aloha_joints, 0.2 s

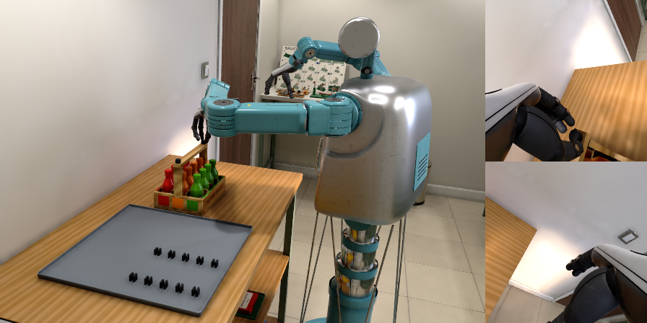R joints 127 57 -101 115 80 -77 60, 493 -244 323, 0 0 -100, 100 0 0, 96, tips 15 -12 123, 21 106 124, 4 106 125. L joints 92 39 -83 94 65 -66 40, 582 148 200, 0 0 -100, -95 32 0, 23, tips 15 -28 124, 21 -65 125, 4 -66 125. Torso joints 345. Base. Camera -379 1369 664, 51 -79 -33, -83 -55 4
[1.604, 0.679, -1.446, 1.649, 1.126, -1.147, 0.706, 0.24, 0.015, -0.028, 0.124, 0.021, -0.065, 0.125, 0.004, -0.066, 0.125, 2.210, 0.995, -1.767, 2.010, 1.395, -1.339, 1.041, 1.00, 0.015, -0.012, 0.123, 0.021, 0.106, 0.124, 0.004, 0.106, 0.125, 0.345, 0.000, 0.000, 0.000]

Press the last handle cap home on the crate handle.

[1.591, 0.679, -1.449, 1.648, 1.115, -1.137, 0.709, 0.16, 0.015, -0.031, 0.124, 0.021, -0.061, 0.125, 0.004, -0.062, 0.125, 2.210, 0.995, -1.768, 2.010, 1.394, -1.339, 1.041, 1.00, 0.015, -0.012, 0.123, 0.021, 0.106, 0.124, 0.004, 0.106, 0.125, 0.345, 0.000, 0.000, 0.000]
